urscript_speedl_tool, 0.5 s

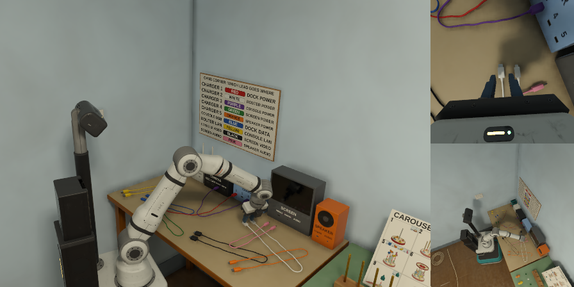R 184 927 1457, -20 90 39, 88 0 47, 28. Base. Camera 970, 1 36 93, 100 -3 0

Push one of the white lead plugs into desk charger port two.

speedl(in_tool([-0.006, -0.005, 0.053, 0.02, 0.00, -0.04]), a=5)
rq_move(191)
set_base([0.000, 0.000, 0.000])
